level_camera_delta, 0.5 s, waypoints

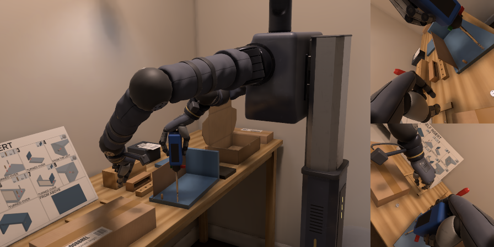R -46 371 1159, -1 100 -2, -97 -1 23, 35, tips 11 21 124, 24 70 125, 7 72 125, -10 43 56, -22 42 51. L -227 460 1131, -26 94 21, -31 13 -94, 6, tips 14 -32 125, 15 -62 126, 7 -43 74, -10 -40 66, -22 -39 59. Base. Camera 569, -1 23 97, 100 4 0

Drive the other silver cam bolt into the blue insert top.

R500500504502501498485t509542483i497479494m499477491r500500500l500500500 L498501500500500500499t500500500i500500500m500500500r500500500l501501499 B500500500
